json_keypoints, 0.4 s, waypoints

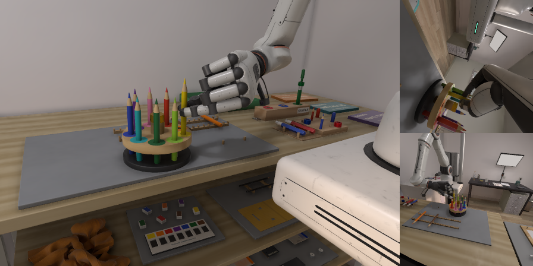R 423 193 125, 35 87 -35, -93 38 2, 0, tips 22 52 176, 24 80 178, 9 64 89, -14 61 80, -31 59 72. Base. Camera -51 464 273, 79 -50 -35, -52 -85 4
{"arm": {"points": [381.4, 88.7, 167.1, 432.2, 189.3, 124.7, 413.6, 196.8, 125.0], "thumb": [22.2, 52.0, 176.4], "index": [23.5, 79.6, 177.8], "middle": [9.3, 64.0, 89.2], "ring": [-14.1, 61.5, 79.6], "little": [-31.1, 59.1, 72.1]}, "base": [0.0, 0.0, 0.000]}

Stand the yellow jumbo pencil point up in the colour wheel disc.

{"arm": {"points": [381.2, 89.1, 157.4, 432.0, 189.5, 114.8, 413.5, 197.1, 115.1], "thumb": [24.4, 63.9, 173.0], "index": [25.1, 68.3, 173.8], "middle": [9.3, 64.0, 89.0], "ring": [-14.3, 61.9, 79.3], "little": [-30.4, 58.6, 72.6]}}
